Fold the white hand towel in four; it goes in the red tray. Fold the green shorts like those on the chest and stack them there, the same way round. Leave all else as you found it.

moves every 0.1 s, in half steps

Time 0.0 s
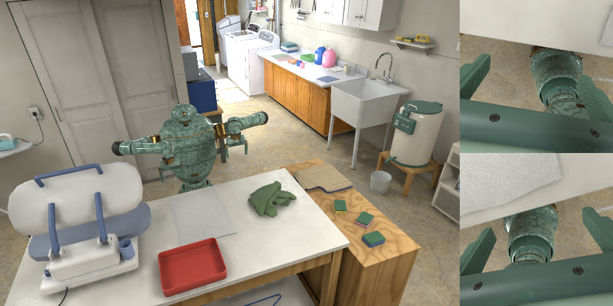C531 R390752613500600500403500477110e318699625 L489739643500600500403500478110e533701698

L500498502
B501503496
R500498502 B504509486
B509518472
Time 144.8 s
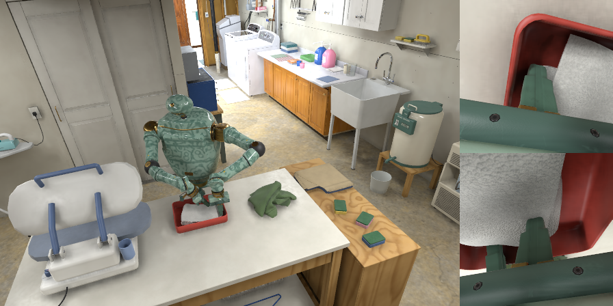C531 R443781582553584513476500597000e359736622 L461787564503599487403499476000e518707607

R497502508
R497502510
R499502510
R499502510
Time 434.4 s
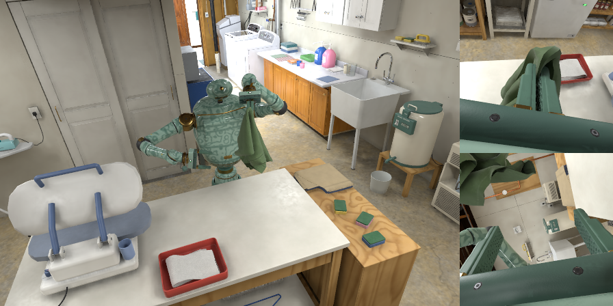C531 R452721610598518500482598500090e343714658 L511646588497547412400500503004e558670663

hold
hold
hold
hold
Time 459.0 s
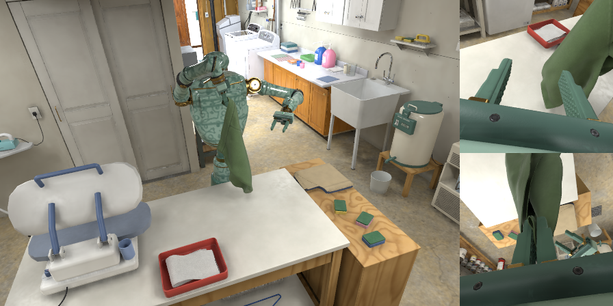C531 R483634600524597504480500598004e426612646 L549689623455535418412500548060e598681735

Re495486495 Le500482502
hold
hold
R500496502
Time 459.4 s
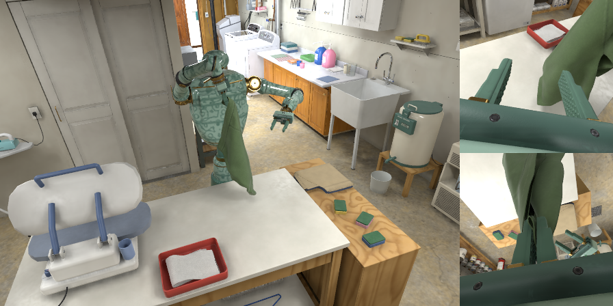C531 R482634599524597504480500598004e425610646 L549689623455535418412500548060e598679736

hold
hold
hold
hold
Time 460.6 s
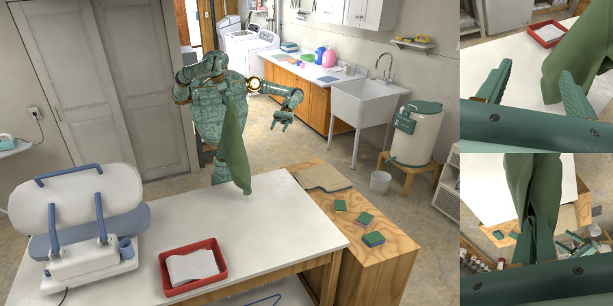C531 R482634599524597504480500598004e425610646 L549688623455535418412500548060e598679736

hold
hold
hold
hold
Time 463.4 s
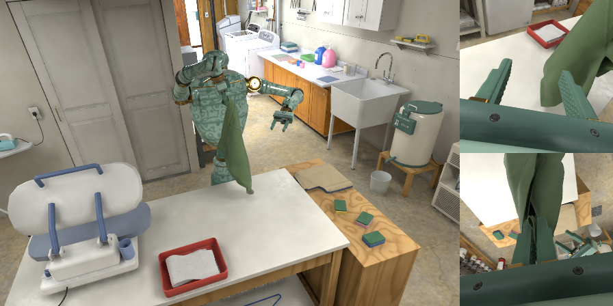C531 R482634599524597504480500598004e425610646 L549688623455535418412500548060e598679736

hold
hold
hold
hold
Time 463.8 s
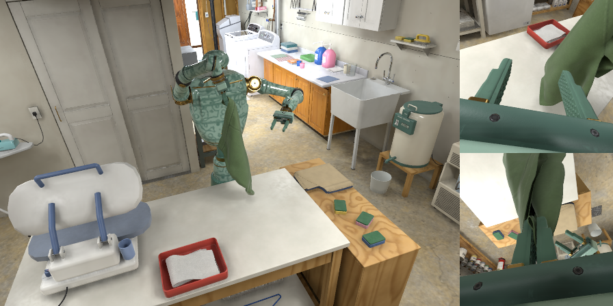C531 R482634599524597504480500598004e424610646 L549688623455535418412500548060e598679736

hold
R498498502502496502500 L498498502503498507500
R495496503499494506500 L498498502506496515500
R493498505498490512500 L498498502509496523500
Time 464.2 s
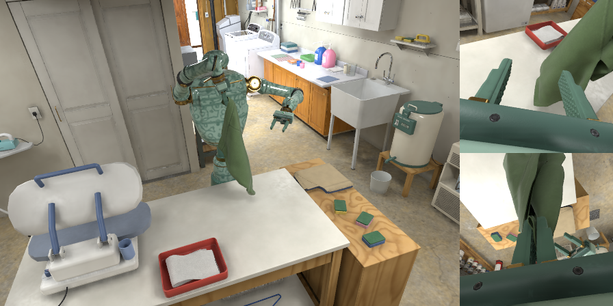C531 R482634600521598505477500597004e426610646 L549688623454534418412493547060e598679736

R491496507498488516500 L495498503512496530500
R493498507496486516500 L495500503516496533500
R493498507496486516500 L495500503516496533500
R489498507496486516500 L493498503516496531500
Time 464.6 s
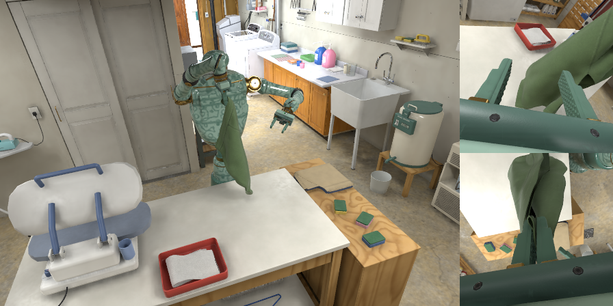C531 R480634601509600504468499595004e434611649 L548688623449531420415467542060e598679736

R489496507496486516500 L493498503516494531500
R489496507496486516500 L493498503516494531500
R491498505496486514500 L493500503516496533500
R491498505496484514500 L494500501518496533500
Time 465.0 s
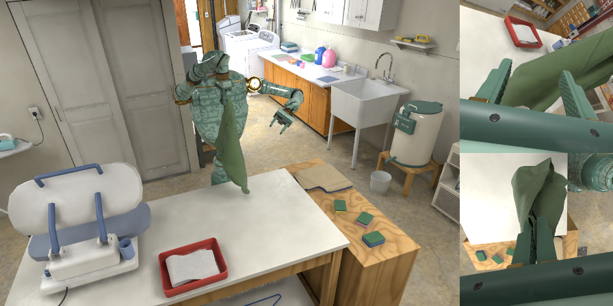C531 R479633601499600501460499591004e439611651 L547688624445528421423446534060e597680736

R489496505494484513500 L492498501518496531500
R489496505494486513500 L492498501518494529500
R488496502494486513500 L493498503518494529500
R490496503494484513500 L493498503518496529500
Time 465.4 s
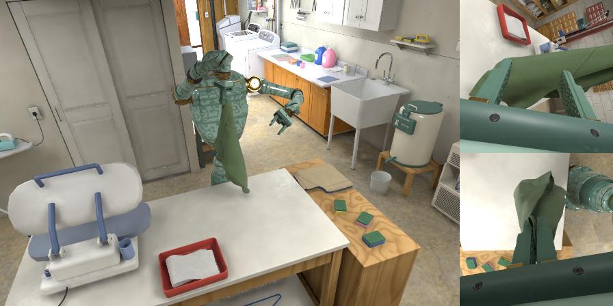C531 R476633602488599495449498586004e439610653 L545688624442526423438424521060e597680735

R492496503492484513500 L494500501518496529500
R492496503492484511500 L492500501520494529500
R490496503492482511500 L492500501522494527500
R490496503490482511500 L492500503523494525500
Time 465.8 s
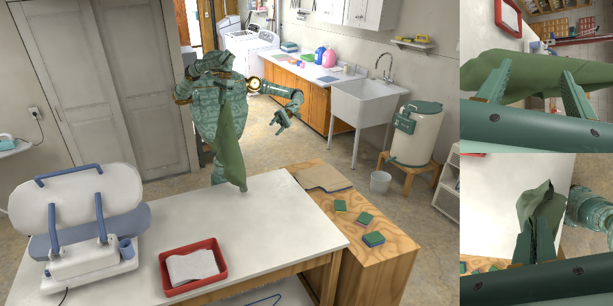C531 R475633602480597487439498579004e437606654 L544689624440525424455411506060e597680735

R490496501490482511500 L492502503523494525500
R490494501488484510500 L492500501525494526500
R492494499488482510500 L492502501525494524500
R492494499487482508500 L490502501527492522500
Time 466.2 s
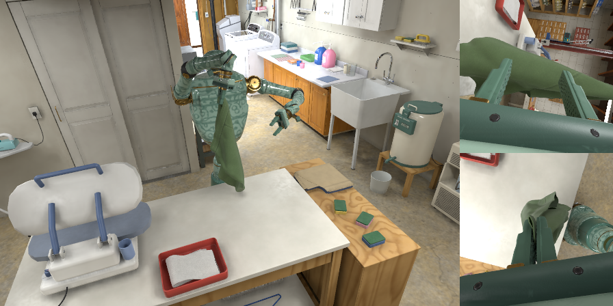C531 R473632602475594478431499572004e432602656 L542689624439527426471405490060e598679733

R492496499487482508500 L490502501527492520500
R490494497487482508500 L490502501529494520500
R490496497487480508500 L490502501529494520500
R492496497485480506500 L490502501527494520500
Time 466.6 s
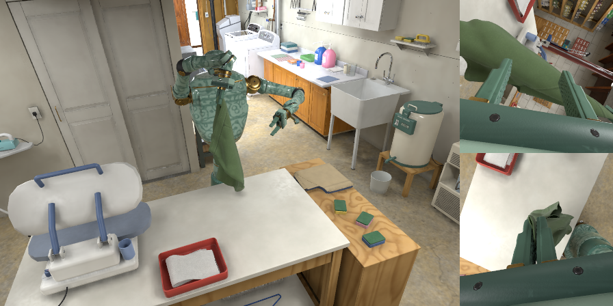C531 R471632601473589463420501561004e426598657 L540690624438534430489407465060e598676731

R492494497485480506500 L490502501527494520500
R492494497485478506500 L488502500527494522500
R492494497485478506500 L488502500525492522500
R492494497485478506500 L488502500525492524500
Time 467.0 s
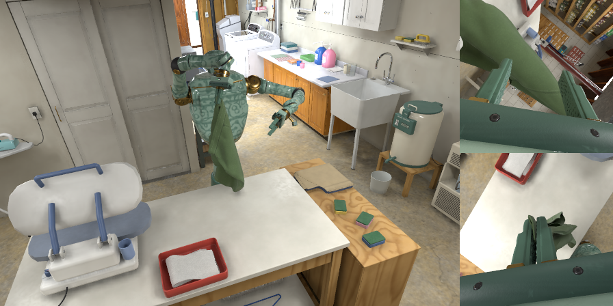C531 R470631599476582449412503547004e419596658 L538691623435537433506415448060e598676728

R494496497487478506500 L488500500525494526500
R494494497487478504500 L488500498525494526500
R494494497485478504500 L486500498523494525500
R494494497485478504500 L486498500523492525500
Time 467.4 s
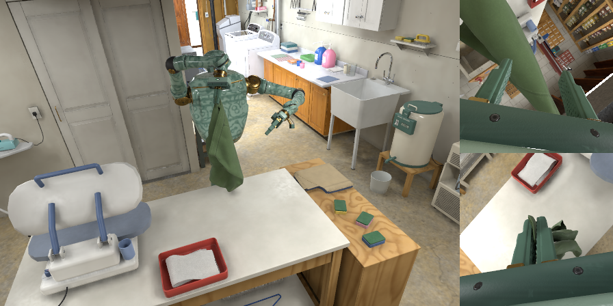C531 R468631598482575437405504532004e412594658 L535691623431535436524429434060e598677726

R494496497487478504500 L488498500523492525500
R494494497487478504500 L488500500523494525500
R494494497485476504500 L488500498523494525500
R496494497486476502500 L486498498522492527500
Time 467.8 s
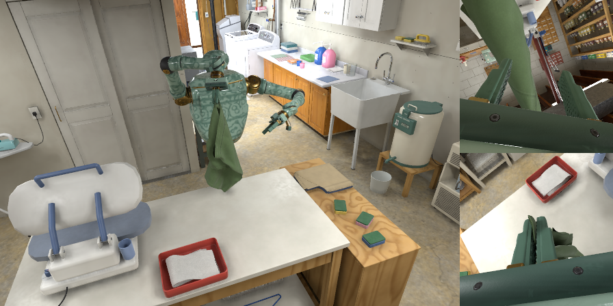C531 R467630597491568427401503516004e404594658 L533691623428532438540447425060e597677724

R494496497488476502500 L486498498522492527500
R494496497488476502500 L486500500522494527500
R496496499488476502500 L488498498522494527500
R496494499486478502500 L488498498522494527500
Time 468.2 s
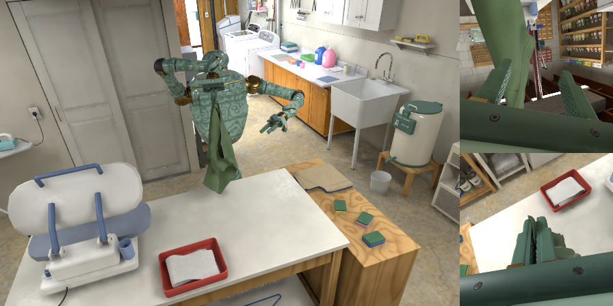C531 R466629597503560420400502499004e396595658 L530691622425528440553470421060e597678723

R496494499486476500500 L486498498522494527500
R496496499488476500500 L486500500522494527500
R496496497488476500500 L486500500521494525500
R496496497490480501500 L488498498517496521500
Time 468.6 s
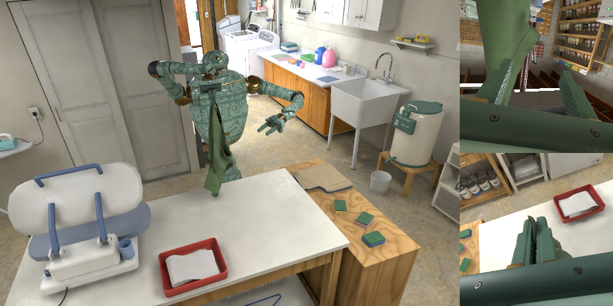C531 R466629596516552416402501481004e387598657 L527691622423522440560494420060e596680722

R498496500494486501500 L492498499512498516500
R500496502496492499500
hold
L500498502500500500500
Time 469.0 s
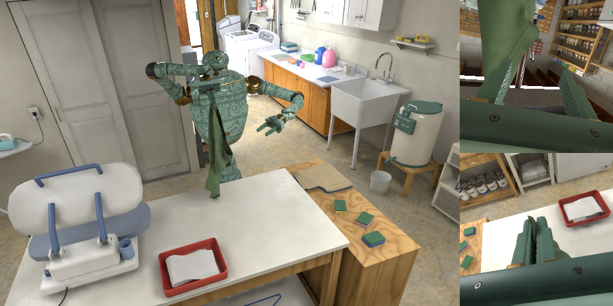C531 R465628596520550416403501477004e383600657 L526691621422521441561500420060e596681721

hold
hold
hold
hold
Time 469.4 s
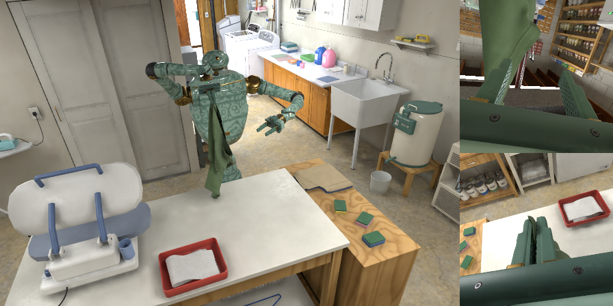C531 R465628596520550416403501477004e383600657 L526691621422521441561500420060e596681721

hold
R498498500
hold
hold
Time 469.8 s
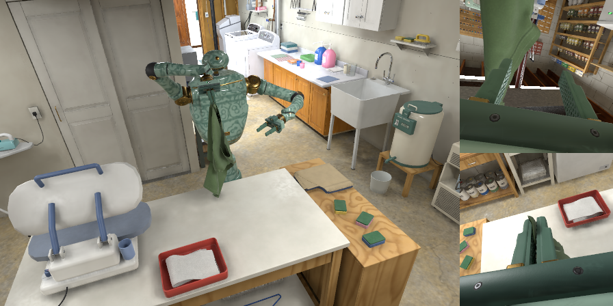C531 R465628595520550416403501477004e383600657 L526691621422521441561500420060e596681721

hold
hold
hold
hold
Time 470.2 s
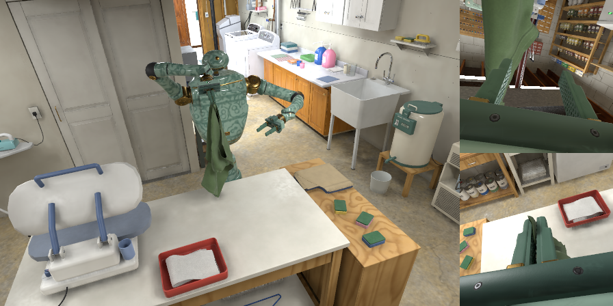C531 R465628595520550416403501477004e383600657 L526691622422521441561500420060e596681721

hold
hold
hold
hold
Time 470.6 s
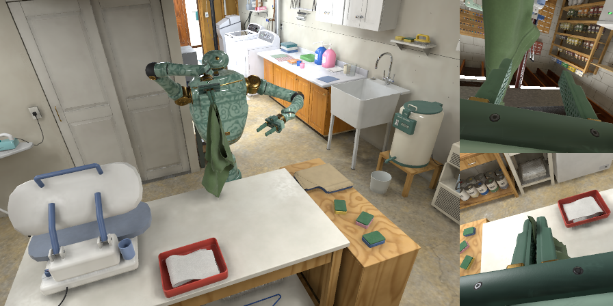C531 R465628595520550416403501477004e383600657 L526691622422521441561500420060e596681721

hold
hold
hold
hold
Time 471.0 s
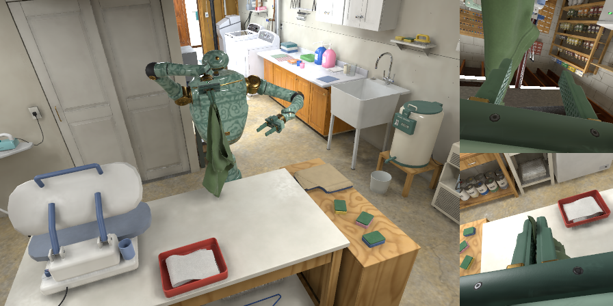C531 R465628595520550416403501477004e383600657 L526691621422521441561500420060e596681721

hold
hold
hold
hold
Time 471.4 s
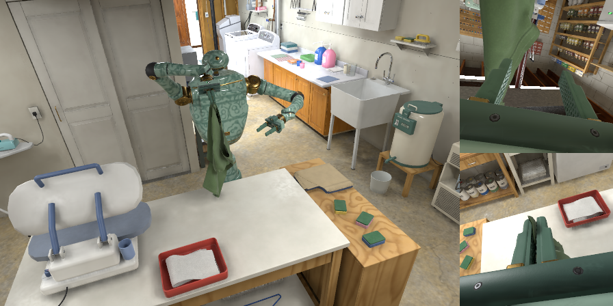C531 R465628595520550416403501477004e383600657 L526691621422521441561500420060e596681721

hold
hold
hold
hold
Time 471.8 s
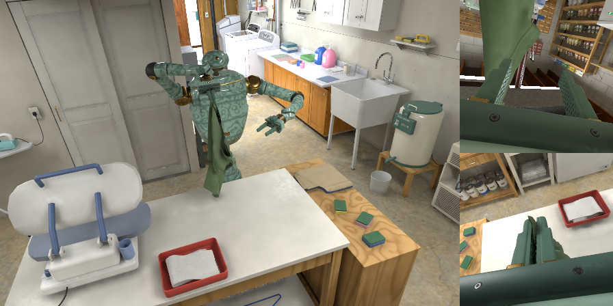C531 R465628595520550416403501477004e383600657 L526691621422521441561500420060e596681721

hold
hold
hold
hold
hold
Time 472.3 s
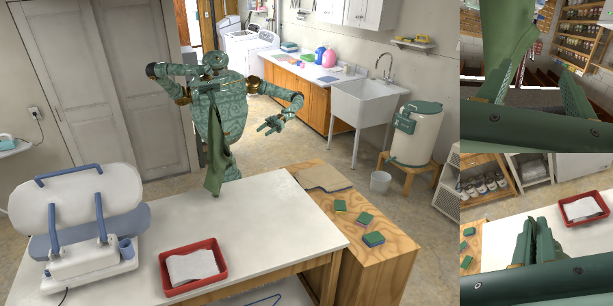C531 R465628595520550416403501477004e383600657 L526691621422521441561500420060e596681721

hold
hold
hold
hold
hold
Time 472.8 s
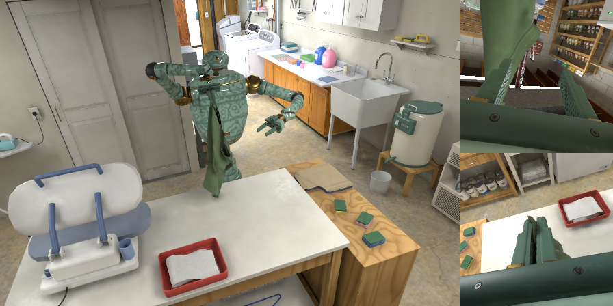C531 R465628595520550416403501477004e383600657 L526691621422521441561500420060e596681721

hold
hold
hold
hold
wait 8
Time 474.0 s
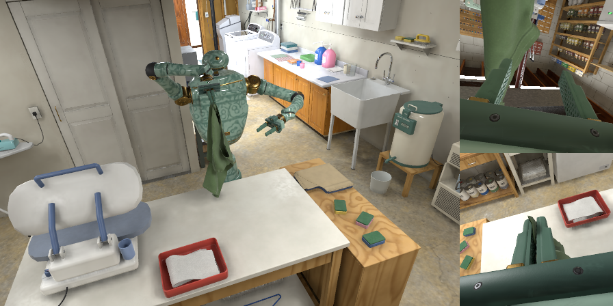C531 R465628595520550416403501477004e383600657 L526691621422521441561500420060e596681721

R501498506500494500500 L498500500500504500500
R503498510498488498500 L494500497500510500500
R506498513496482497500 L491502495500516498500
R508500515495476495500 L489504492500520498500
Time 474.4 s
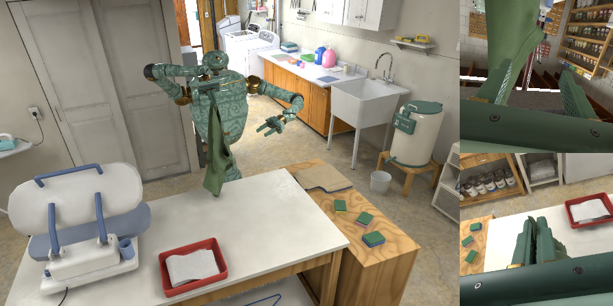C531 R466628597529548417405501468004e380601656 L525691621418521448554500416060e595682719

R508500517495472495500 L491504491500522498500
R507500519495472495500 L491504493500522498500
R507498519495474495500 L491504493498522498500
R509498520495474493500 L491504493500522498500
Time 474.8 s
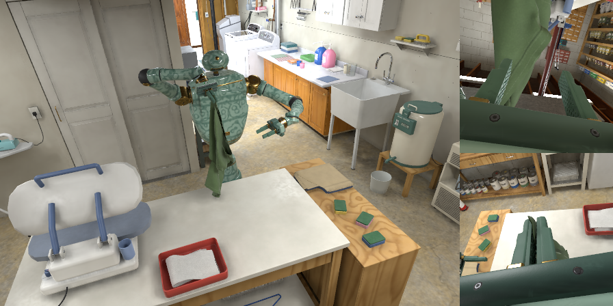C531 R468628601546543423413503450004e372607655 L523693619410522462539499408060e591685711

R509498520495472493500 L491504493500522498500e475514460
R507500519495472495500 L491504493501522496500e471520460
R507498519495472495500 L491504493501522496500e470518457
R507498521495474495500 L493504493500520498500e470514457
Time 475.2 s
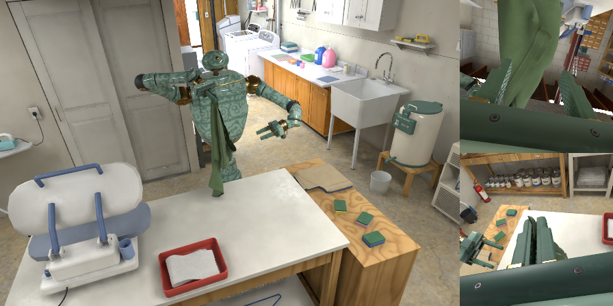C531 R470629605562539432425503434004e365614654 L521694617406524477523499403060e585688702

R507498521495474495500 L493504491500520498500e466512457
R507500521495472495500 L493504493500522498500e464508454
R507498519495472495500 L493504493501522496500e462504452
R507498519495472495500 L493504491499522496500e462500452
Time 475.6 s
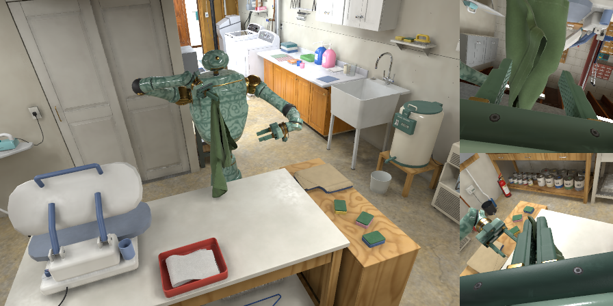C531 R472628609575534444439502421004e360619654 L520695615404526492508499400060e578690692

R507498521495472495500 L493504491498522498500e460496452
R507500523495474495500 L493504493500522498500e458492454
R507500523495474493500 L493504493500522498500e456486451
R505500521495474495500 L493504493501520496500e454486453
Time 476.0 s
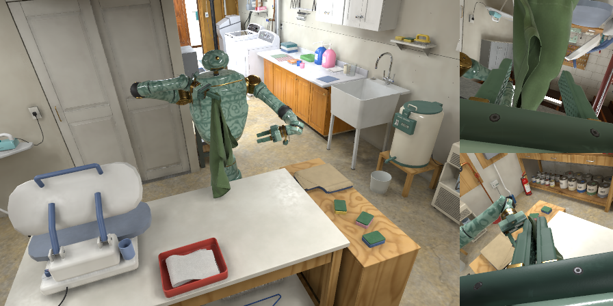C531 R473629613586529458456501410004e357624654 L519696613404526508491499400060e569688682

R503498519497478495500 L495504493501518496500e453490459
R502498514499484496500 L497502495500512498500
R503498508498490498500 L498502498500506498500
hold
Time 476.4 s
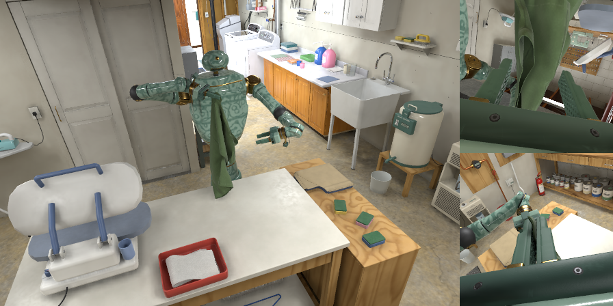C531 R473628615590526466465500406004e355628653 L518696612405528516484500401060e562686675

R501498504
hold
L500500502
hold
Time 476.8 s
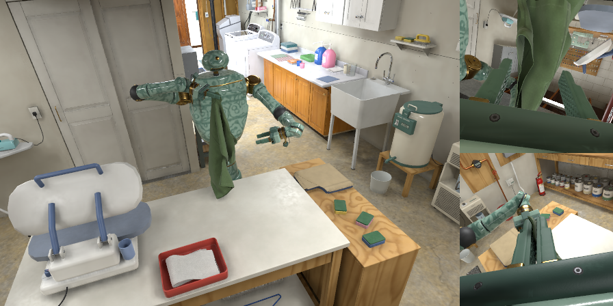C531 R473629615590526466465500406004e355628653 L518697612405528516484500401060e561686675

hold
hold
hold
hold
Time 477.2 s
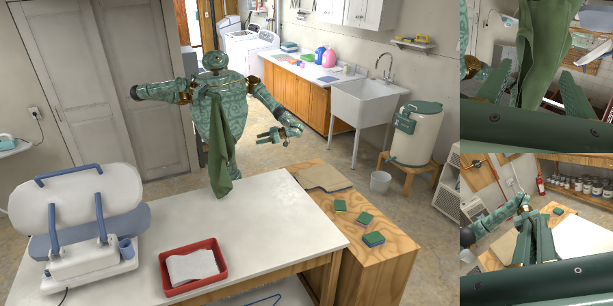C531 R473629615590526466465500406004e355628653 L518697612405528516484500401060e562686675

hold
hold
hold
hold
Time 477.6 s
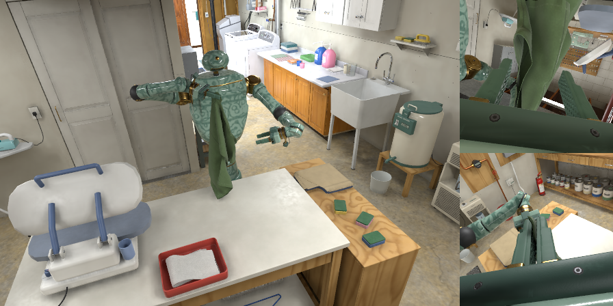C531 R474629615590526466465500406004e355628653 L518697612405528516484500401060e562686675

hold
hold
hold
hold
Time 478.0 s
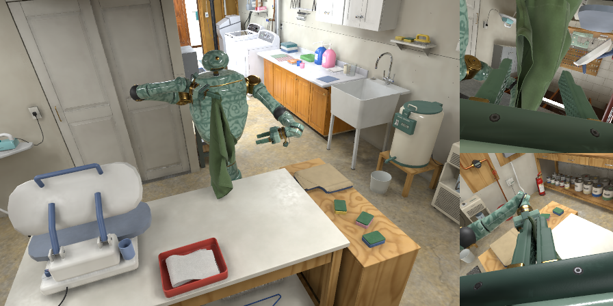C531 R474629615590526466465500406004e355628653 L518697612405528516484500401060e562686675

hold
hold
hold
hold
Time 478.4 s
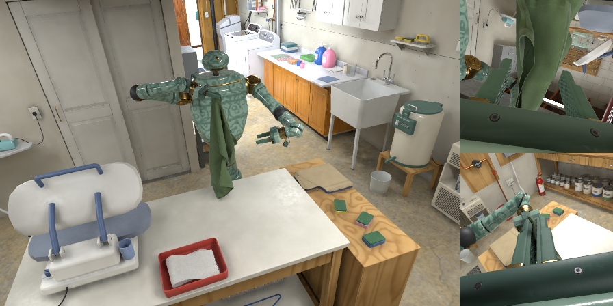C531 R474629615590526466465500406004e355628653 L518697612405528516484500401060e562686675

hold
hold
L489500507
L478502511
L467506516
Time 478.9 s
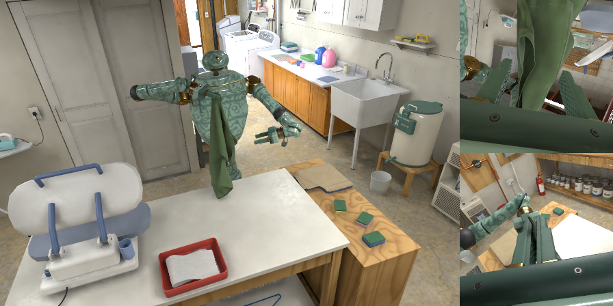C531 R474629615590526466465500406004e355628653 L515697614405528516484500401060e562688676

L459508520e490536517
L454508524
L452510523
L454512522500502502500
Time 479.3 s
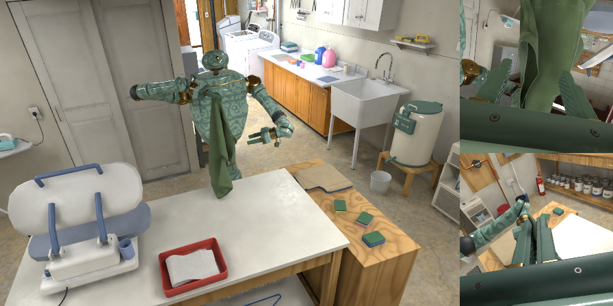C531 R473629615590526466465500406004e355628653 L505699618405528516484500401060e560696680

L457508520
L463506517
L472504514
L487502508
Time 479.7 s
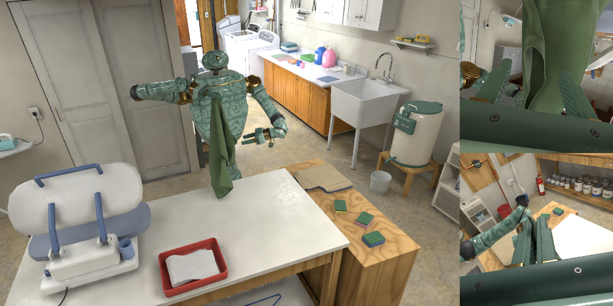C531 R473629615590526466465500406004e355628653 L498701621405527516483500401060e558700682

hold
hold
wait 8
L492502503
L483504506
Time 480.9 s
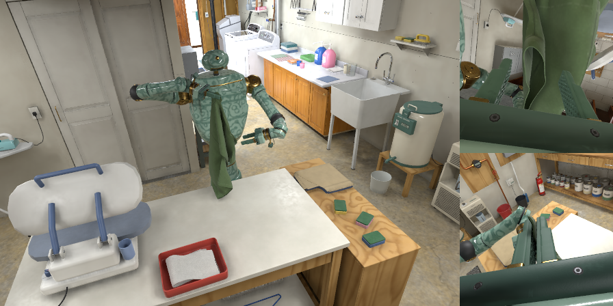C531 R474629615590526466465500406004e355628653 L498701621405527516483500401060e557701683

L475506508
L468508510
L466510511
L466510511
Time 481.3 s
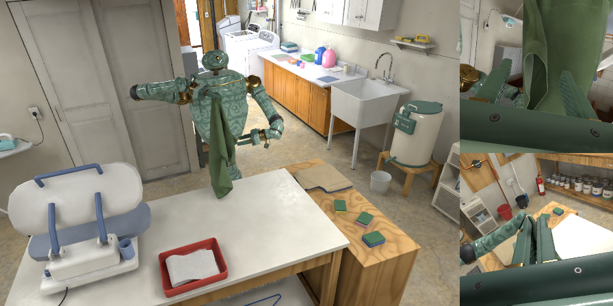C531 R473629615590526466465500406004e355628653 L491703623405527516483500401060e555704683

L466510509
L466510509e479518503
L473506508e481516503
L479504507
